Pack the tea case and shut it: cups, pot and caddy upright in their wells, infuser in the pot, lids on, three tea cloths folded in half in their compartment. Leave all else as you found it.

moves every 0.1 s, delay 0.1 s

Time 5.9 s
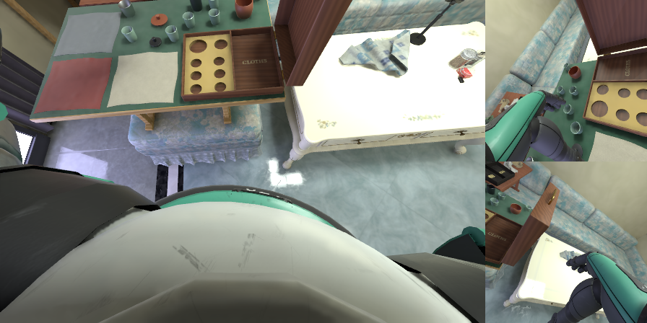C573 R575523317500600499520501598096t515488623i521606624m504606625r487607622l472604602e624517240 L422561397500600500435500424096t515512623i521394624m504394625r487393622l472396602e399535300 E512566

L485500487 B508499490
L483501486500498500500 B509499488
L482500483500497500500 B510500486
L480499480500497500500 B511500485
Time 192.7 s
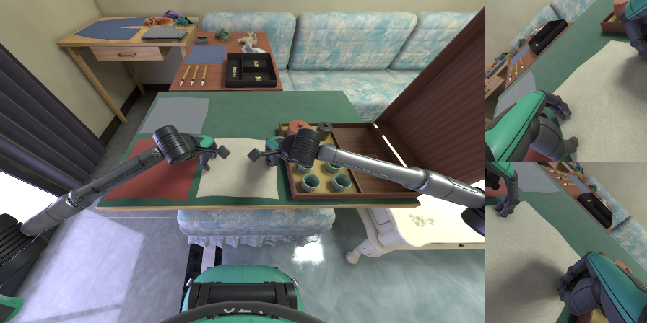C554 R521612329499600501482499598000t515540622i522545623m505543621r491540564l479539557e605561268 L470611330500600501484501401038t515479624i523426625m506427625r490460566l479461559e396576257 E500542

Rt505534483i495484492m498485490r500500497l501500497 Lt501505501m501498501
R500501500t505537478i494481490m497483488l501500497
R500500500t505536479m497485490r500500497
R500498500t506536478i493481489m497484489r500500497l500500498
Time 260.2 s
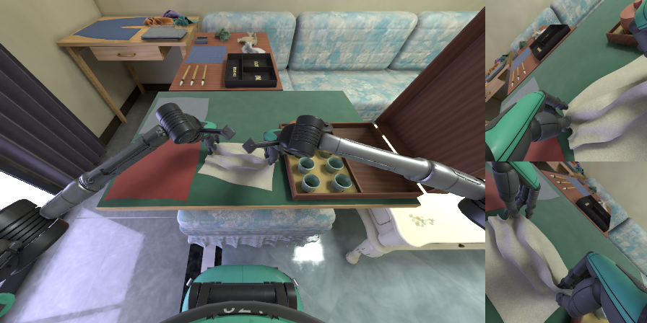C554 R519603327500600500482500598000t515530624i521545624m505546625r487547622l473549609e604559270 L473603337500600500484500401000t519442620i521409628m504449625r487427622l472425609e402575263 E500542

Lt498535500m501479499l501494500
Lt499520498i500502498m500487499l500496500
Lm500494500
Lt500503500m500497500
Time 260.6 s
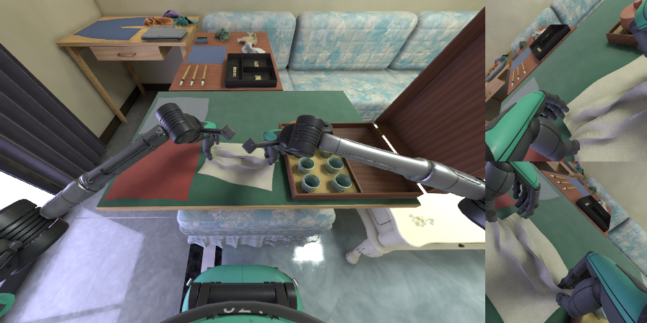C554 R519603327500600500482500598000t515530624i521545624m505546625r487547622l473549609e604559270 L473603337500600500484500401054t515486624i521415626m504420625r487416622l473416609e402575263 E500542

hold
hold
hold
L498498499506500499500t500505500i500495500m500495500r500495500l500495499
L497496498512500498500t500503500i500497500m500497500r500497500l500497500
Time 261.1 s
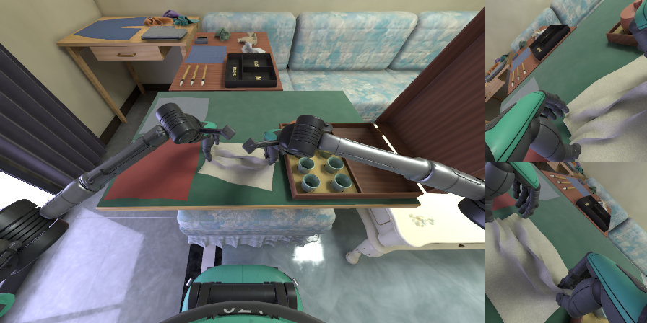C554 R519603327500600500482500598000t515530624i521545624m505546625r487547622l473549609e604559270 L473603337500600501484501401058t515490624i521417626m504417625r487416622l472414609e402575263 E500542

L497495498514500497500t500508500i500493500m500493500r500493500l500494499
L497496498513500497500t500511500i500489500m500489500r501489500l500492497
L498498499508500499500t500515499i500488500m500484500r501487500l500489495
Lt500515499i500486499m500485500r500488500l501492496
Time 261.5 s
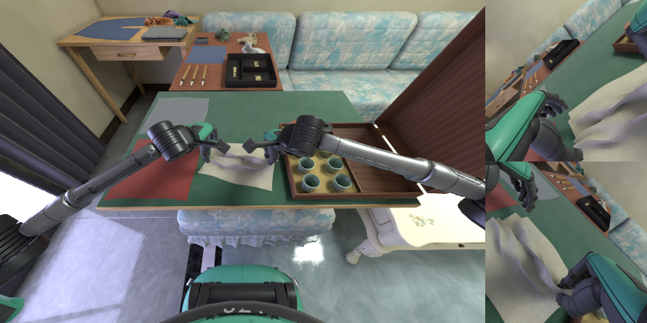C554 R519603327500600500482500598000t515530624i521545624m505546625r487547622l473549609e604559270 L472601337503598518484518403074t515497625i521409626m504409625r487408622l472407608e397576257 E500542

Li500490499m500490500r500491500l500493496
Lr500494500l499493496
hold
hold
hold
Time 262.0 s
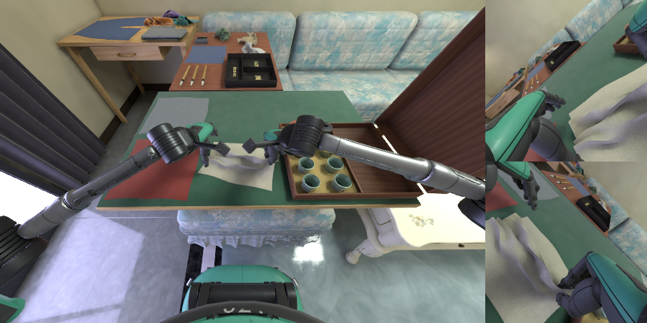C554 R519603327500600500482500598000t515530624i521545624m505546625r487547622l473549609e604559270 L472601337503598520484520403096t515512623i521395625m504394625r488394622l473399604e396576256 E500542

hold
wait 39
L500503500
L500506500
L500508500
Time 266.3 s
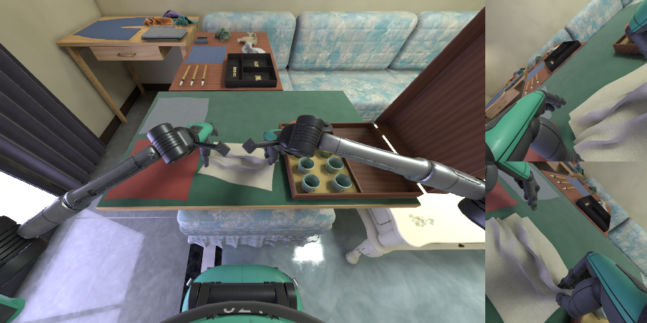C554 R519603327500600500482500598000t515530624i521545624m505546625r487547622l473549609e604559270 L472602337503598520484520403096t515512623i521395625m504394625r488394622l472397603e396576256 E500542

L500509500
L500509499
L500508499
L500508500
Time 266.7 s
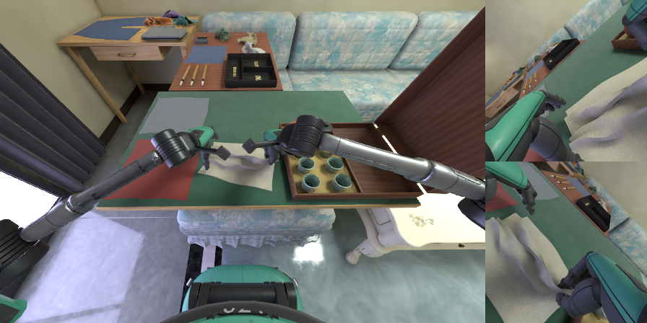C554 R519603327500600500482500598000t515530624i521545624m505546625r487547622l473549609e604559270 L472606337503598520484520403096t515512623i521395625m504394625r488394622l472397603e397577255 E500542

L500507500
L500504500
hold
hold
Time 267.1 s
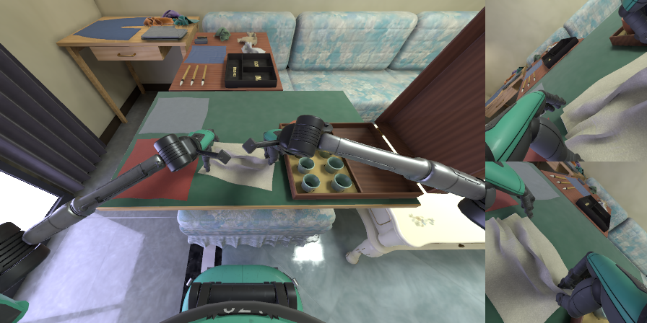C554 R519603327500600500482500598000t515530624i521545624m505546625r487547622l473549609e604559270 L472609337503598520484520403096t515512623i521395625m504394625r488394622l472397603e397578254 E500542

hold
hold
hold
hold
hold
hold
hold
hold
hold
Lt500499500
Lt501497500
Lt501496501
hold
L500500500
Lt500498500
hold
Lt500499500
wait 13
Lt499499500
hold
hold
hold
L500500496
L501501492
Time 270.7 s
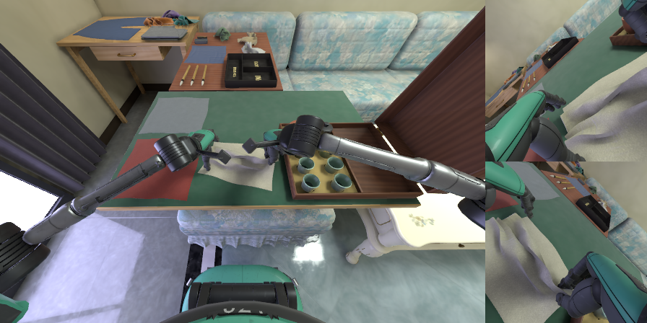C554 R519603327500600500482500598000t515530624i521545624m505546625r487547622l473549609e604559270 L472609337503598520484520403096t515508623i521395625m504394625r488394622l472397603e397578254 E500542

L501501489
L502501487t501502500
L502501487
L503501487
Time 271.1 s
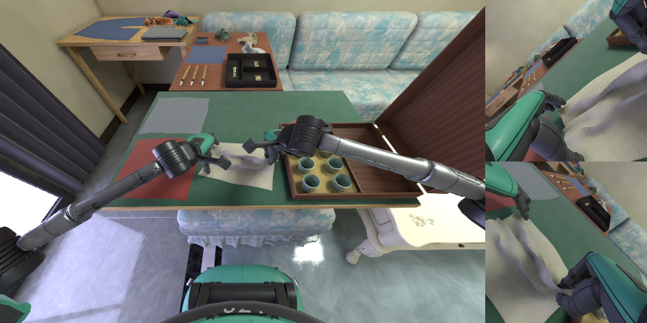C554 R519603327500600500482500598000t515530624i521545624m505546625r487547622l473549609e604559270 L472609332503598520484520403095t514505624i521395625m504394625r488394622l472397603e396578252 E500542

L503501486t502503500e495498495
L503501486t503503499
L502501487500500499500
L502501486t503503499
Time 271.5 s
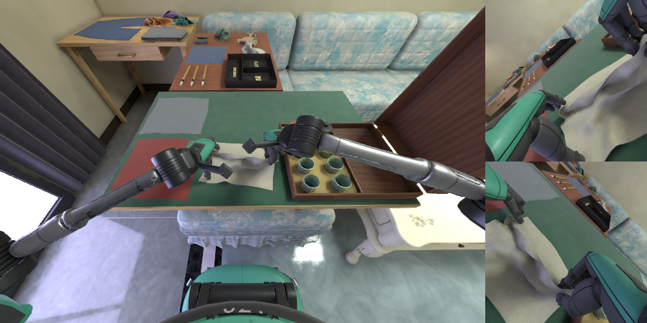C554 R519603327500600500482500598000t515530624i521545624m505546625r487547622l473549609e604559270 L473609327503598520484520403095t515505624i521395625m504394625r488394622l472397603e394578250 E500542

L502501486
L503501487
L503501487
L502501486
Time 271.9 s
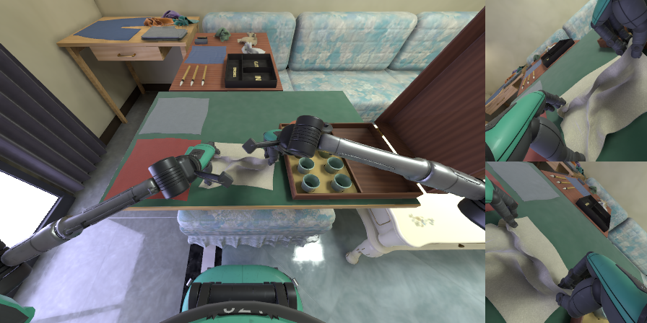C554 R519603327500600500482500598000t515530624i521545624m505546625r487547622l473549609e604559270 L474609322504598520484521403095t516505624i521395625m504394625r488394622l472397603e393578248 E500542

L502501486
L503500487
L503500487
L502501488
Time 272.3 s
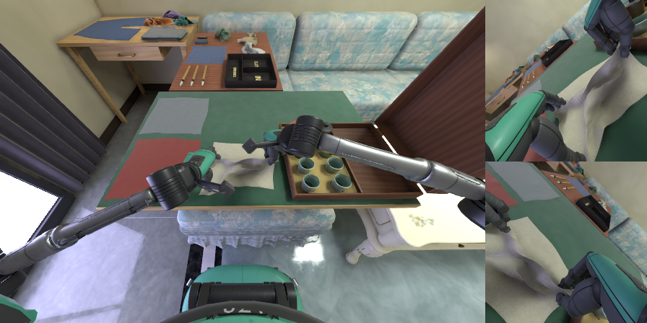C554 R519603327500600500482500598000t515530624i521545624m505546625r487547622l473549609e604559270 L475609316504598520484521403096t517506624i521395625m504394625r488394622l472397603e393578246 E500542

L501500493
hold
Lt500503500
hold
Lt499502500
